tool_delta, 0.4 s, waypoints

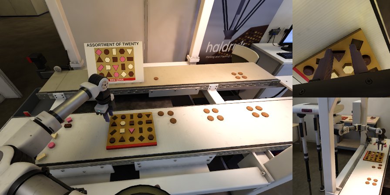R -199 547 447, 1 100 -1, 23 0 97, 32. Base. Head -4 42. Camera 608, 0 67 74, 100 0 0

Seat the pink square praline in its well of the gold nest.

R662476501500500550500 B500500500 E500501
